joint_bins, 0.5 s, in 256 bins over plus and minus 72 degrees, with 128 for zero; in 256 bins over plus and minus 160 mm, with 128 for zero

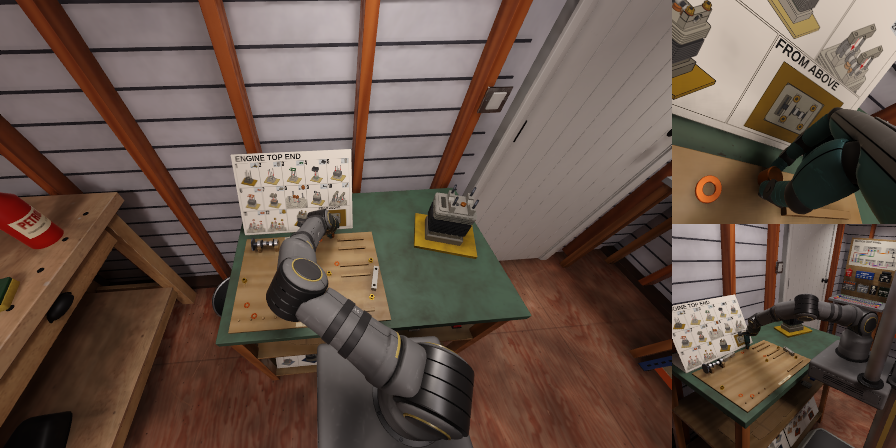R joints -61 74 -58 85 47 26 31, 586 132 26, 0 0 -100, 87 -49 0, 4, tips 13 27 105, 13 50 106, 6 37 58. Torso joints 577. Base. Camera 17 155 745, 65 -4 -76, -6 -100 0

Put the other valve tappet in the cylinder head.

127 123 126 131 126 130 126 0 128 128 128 128 128 128 128 128 126 128 128 128 128
